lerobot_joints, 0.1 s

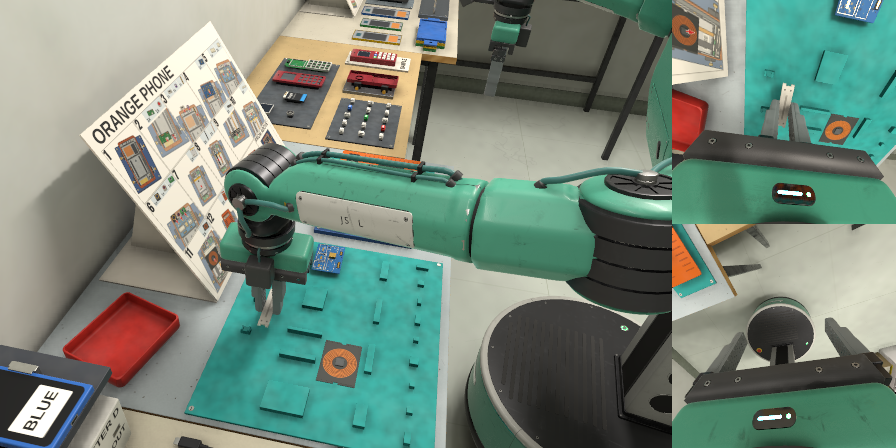R joints 92 36 -79 124 97 -99 88, 439 -104 959, 0 0 -100, 0 -100 0, 110. L joints 102 60 -115 73 100 -77 -70, 649 542 847, 1 -1 -100, -99 -16 -1, 14. Torso joints 537. Base. Camera 423 982 1406, 23 -73 -64, -94 -34 6
{"right_j1.pos": 91.5, "right_j2.pos": 36.0, "right_j3.pos": -79.4, "right_j4.pos": 123.7, "right_j5.pos": 97.4, "right_j6.pos": -98.9, "right_j7.pos": 88.3, "right_grip.pos": 100, "left_j1.pos": 101.9, "left_j2.pos": 60.0, "left_j3.pos": -115.1, "left_j4.pos": 72.7, "left_j5.pos": 100.4, "left_j6.pos": -77.1, "left_j7.pos": -70.3, "left_grip.pos": 12, "t1.pos": 536.6, "forward.pos": 0.0, "left.pos": 0.0, "turn_left.pos": 0.0}

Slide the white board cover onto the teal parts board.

{"right_j1.pos": 91.5, "right_j2.pos": 36.1, "right_j3.pos": -79.4, "right_j4.pos": 123.7, "right_j5.pos": 97.4, "right_j6.pos": -98.9, "right_j7.pos": 88.3, "right_grip.pos": 100, "left_j1.pos": 99.5, "left_j2.pos": 59.7, "left_j3.pos": -114.9, "left_j4.pos": 71.8, "left_j5.pos": 99.8, "left_j6.pos": -74.9, "left_j7.pos": -70.8, "left_grip.pos": 0, "t1.pos": 536.7, "forward.pos": -0.1, "left.pos": -0.1, "turn_left.pos": 0.0}
